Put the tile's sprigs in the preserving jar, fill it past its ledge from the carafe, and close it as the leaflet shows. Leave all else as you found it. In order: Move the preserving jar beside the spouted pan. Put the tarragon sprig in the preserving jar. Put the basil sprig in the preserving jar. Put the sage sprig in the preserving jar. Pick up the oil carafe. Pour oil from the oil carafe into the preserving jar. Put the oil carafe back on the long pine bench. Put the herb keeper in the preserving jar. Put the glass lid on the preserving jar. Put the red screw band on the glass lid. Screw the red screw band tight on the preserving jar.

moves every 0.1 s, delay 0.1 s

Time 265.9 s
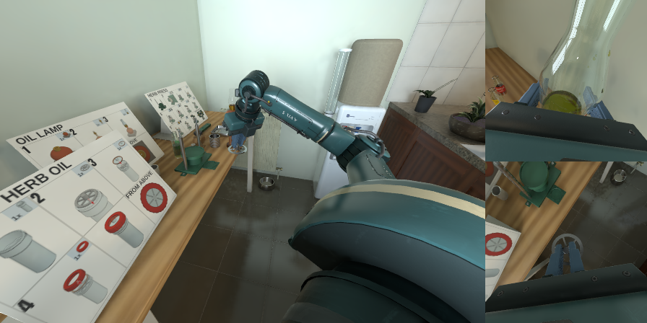C533 R499571386479591536586500551013e572555339 L324532224410531469467500594073e388517169 E455533

B495507500
hold
hold
hold
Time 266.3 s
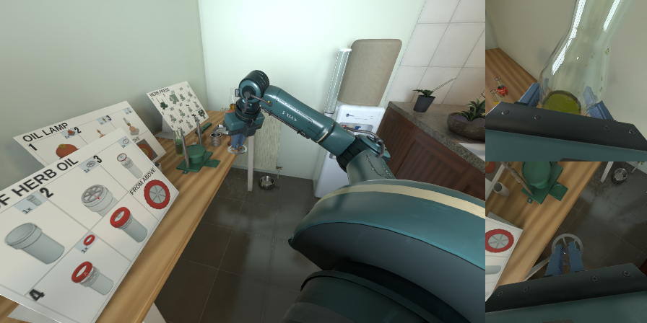C533 R499571386479591536586500551013e572555338 L324532224410531469467500594073e388517167 E455533

hold
hold
hold
E510501
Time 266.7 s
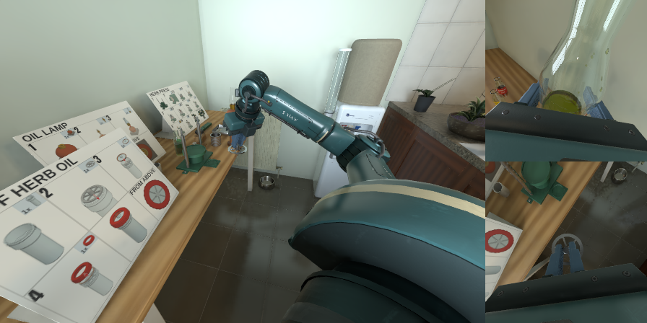C533 R499571386479591536586500551013e572555338 L324532224410531469467500594073e388517167 E455533

E530502
E560504
E591505
E619507
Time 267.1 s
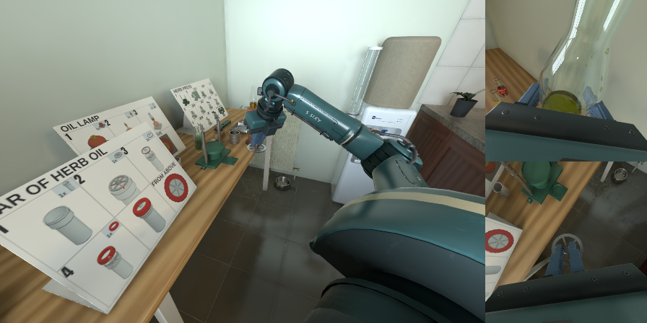C533 R515571385482591538591500542013e583555331 L325532242408531478477500597073e382517179 E460533

E642508
E657509
E665509
E664509
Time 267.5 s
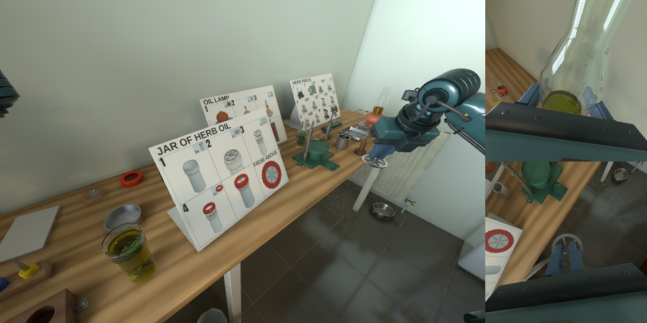C535 R608570346509591541598500479013e630554262 L370531344413531537539500592073e379516260 E497535

E656509
E638508
E614507
E585505
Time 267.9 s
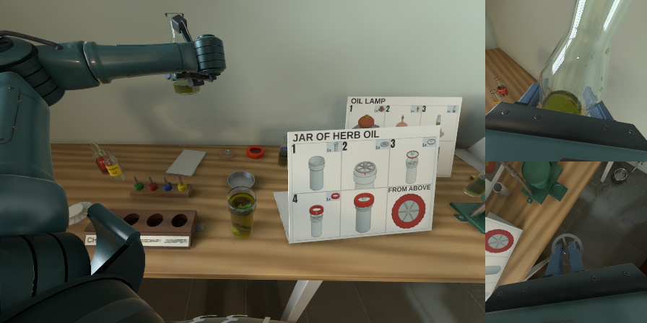C537 R659569258532591528565500424013e626553177 L468530400453531583587500550073e425515328 E534537

E552503
hold
hold
hold
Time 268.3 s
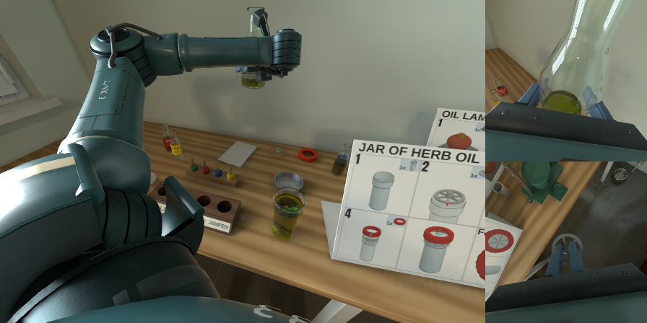C538 R663569221537591519546500411013e612553150 L510529404473531591596500528073e450515343 E548538

hold
hold
hold
R495500504500498500500 L496504502500499500500
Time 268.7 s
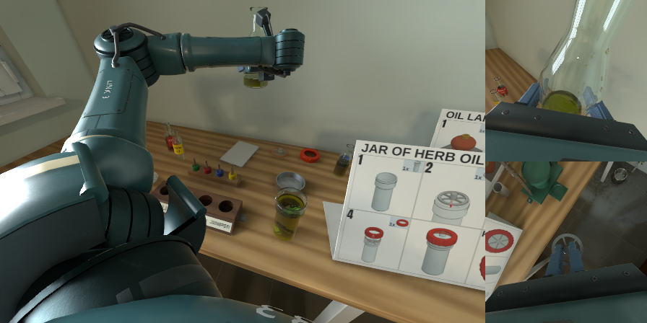C538 R663569220537591519546500411013e611553149 L511529404474531591596500528073e451515343 E548538

R488500509500496500500 L490510506500498500500
R475500518500491500500 L480520513500495500500
R465500525500487500500 L471528518500493500500
R458500530500485500500 L466534521500492500500
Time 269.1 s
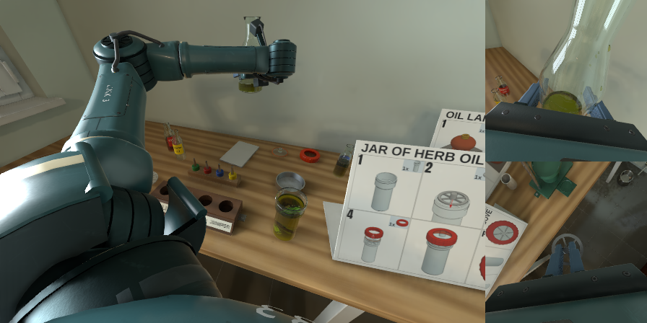C538 R657569224536591522551500414013e611553150 L507534406471531590595500531073e449517344 E548538

R455499533500484500500 L464536522500492500500
R455499533500483501500 L464536522500492500500
R455500533500483501500 L463537522500491500500e492512500
R455500532500484500500 L464536522500491500500
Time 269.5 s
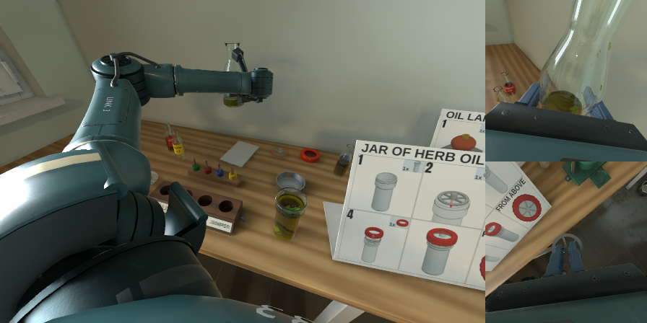C538 R637569239529591530572500430013e614556157 L490551417459531586590500543073e444525344 E548538

R454500533501484500500e508503527 L464536522500492500500
R454500533501483501500e508498528 L464537522500492500500
R455499532500483501500e508498531 L464536521500491500500
R455499532500484500500e507494533 L465536521500492500500e505516503
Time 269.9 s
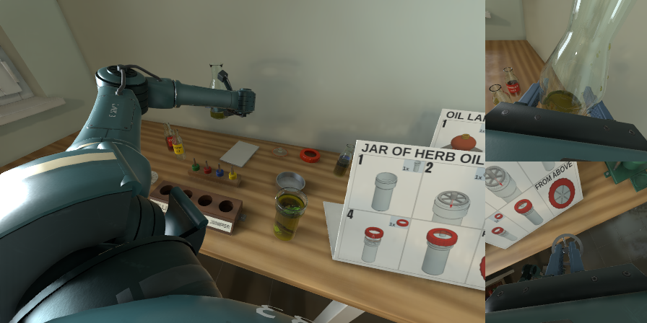C538 R618569253521591536586500449013e618557168 L475567427448531580584500555073e442530344 E548538

R454500532500483500500e506495536 L465537522500492500500
R455500532500483500500 L465536522500494500500
R455500532500483501500 L466535522500495500500
R455499532501484501500e499495541 L467535522500497500500
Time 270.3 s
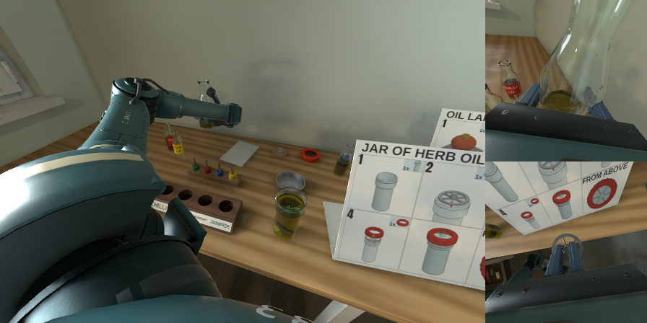C538 R601569265513591540595499469013e620556184 L462580435440531574578500563073e445536346 E548538

R455500531501484500500e497489540 L468536522500498499500
R454500531500484500500e495491542 L471536520
R454500531500484500500 L476534516500499500500
R455499531501484501500 L485529510500499500500
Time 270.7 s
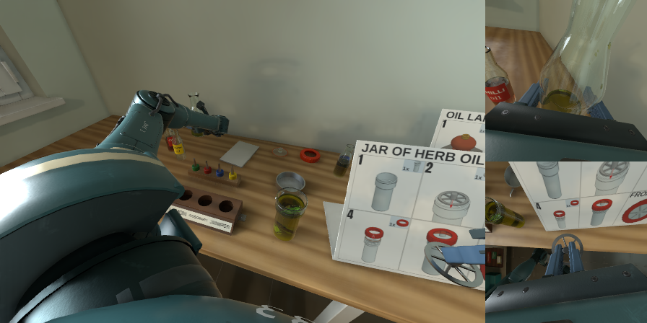C538 R580569281502591542600500495013e619553202 L447598446437531572575500566073e450543348 E548538

R455499531501483501500 L493523505
R455499531501483500500 L499517501
R454500531500484500500 L500513500
R455500530500484500500 L501508500
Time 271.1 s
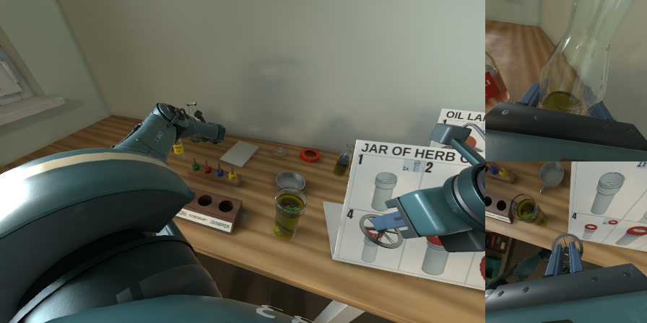C538 R560569294492591541598500519013e613552221 L443607448437531571575500566073e456551348 E548538

R456499530501484500500 L500503500
R458499529501485500500 L501501499
R460500528501486501500
R469499521501489501500
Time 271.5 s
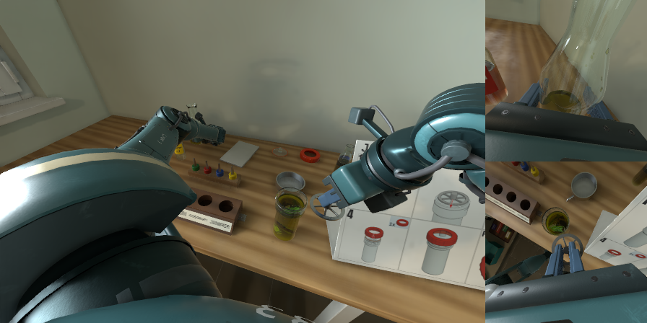C538 R542569307483591538591500541013e602550237 L443609448437531571575500567073e458552348 E548538

R480499513501492500500
R491499507
R498500502
hold
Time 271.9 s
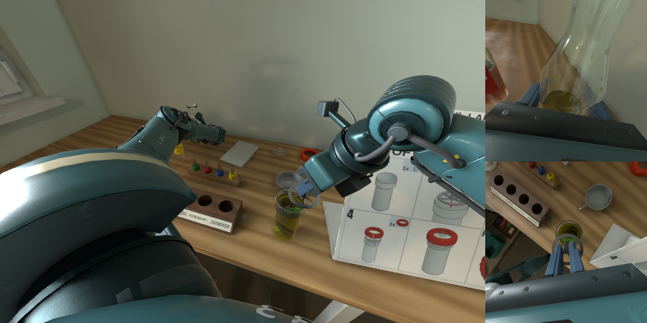C538 R535569313479591537587500550013e595548244 L443609448437531571575500567073e458552348 E548538

hold
hold
hold
R501497496
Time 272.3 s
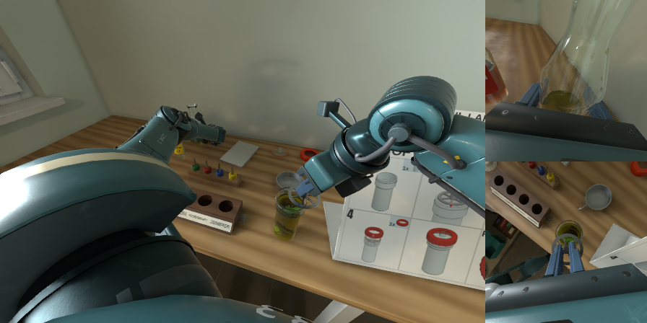C538 R535569313479590537587500549013e595549244 L443609448437531571575500566073e458552348 E548538

R501493490 L500501500500500500533
R502486481
R502481473 L501500500
R502477468 L503497497
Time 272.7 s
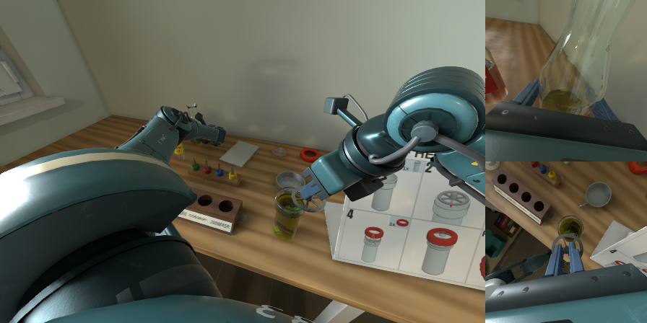C538 R535566308479590537587500549013e597548242 L443609448437531571575500566084e458553348 E548538

R502477466499500500500 L507496492
R503477467 L512494485
R503479469 L518492479
R502484477 L523490474
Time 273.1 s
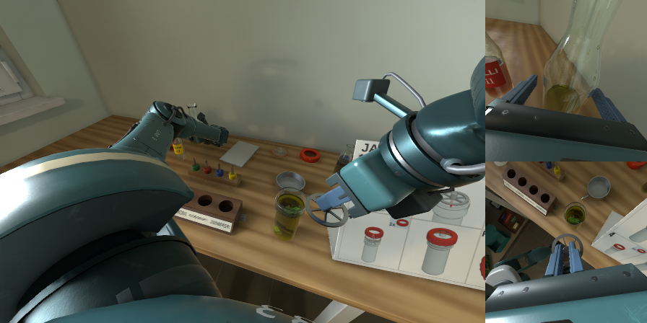C538 R536555293479590537587500549013e602543238 L448607443437531571575500566106e455550348 E548538

R501490486e507484492 L526489471499500500460e489484499
R500495494e505486493 L526489472498503500460e485485496
L523489476497507499460e479491495
L517489483494511498500e471493492
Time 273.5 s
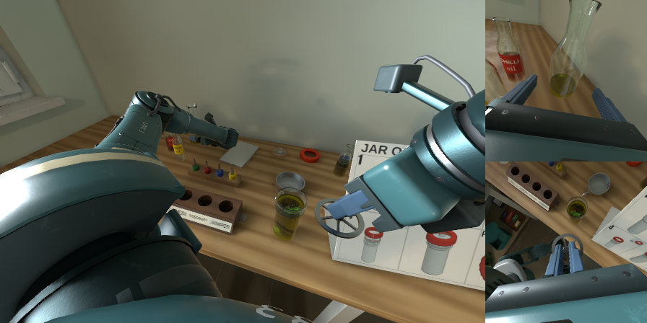C538 R536552288479591537587500549013e604538235 L458603432440532573577501564106e449543348 E548538

R500500500 L514488488493515498500
L513488490492517497460
L513489490492517497460
L513488491492517497460
